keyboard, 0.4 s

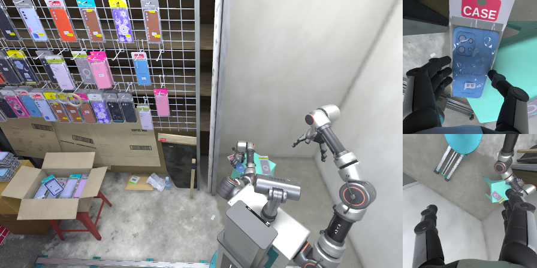R 553 830 771, 0 100 0, -67 0 74, 126, tips 0 -75 145, 23 74 147, 0 74 147, -23 74 147. L 330 1531 1262, 0 100 0, 89 0 46, 70, tips 0 45 145, 23 -43 147, 0 -43 147, -23 -43 147. Base. Camera 1995, 0 68 73, 100 0 0

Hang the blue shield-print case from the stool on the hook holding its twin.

L> a12 w1 q2 x1 thumb 0 0 1
